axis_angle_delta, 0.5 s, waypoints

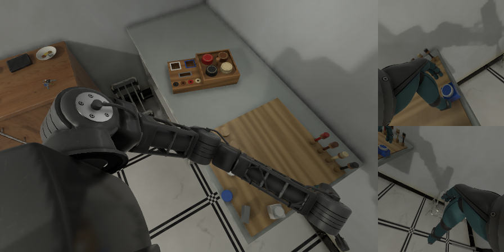R 367 -465 928, 0 0 -100, 100 0 0, 96, tips 15 -12 123, 21 106 124, 4 106 125, -13 107 122. L 600 -53 847, 0 0 -100, -99 -16 0, 71, tips 15 -4 124, 24 -90 125, 6 -90 125, -10 -40 66. Base. Head 72 64. Camera 179 59 1501, 14 42 -90, 95 -31 0

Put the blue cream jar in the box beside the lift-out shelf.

right position: 0.0 0.0 0.0; thumb: 0.0 0.0 0.0; index: 0.0 0.0 0.0; middle: 0.0 0.0 0.0; ring: 0.0 0.0 0.0
left position: 0.0 0.0 -2.8; rotation: -0.96 0.29 0.01 0.5; gripper: 6.0; thumb: 0.0 -0.6 0.0; index: 0.0 0.5 0.0; middle: 0.0 0.5 0.0; ring: 0.0 0.0 -0.1
base: 0.0 0.0 0.0
head: -0.1 0.0
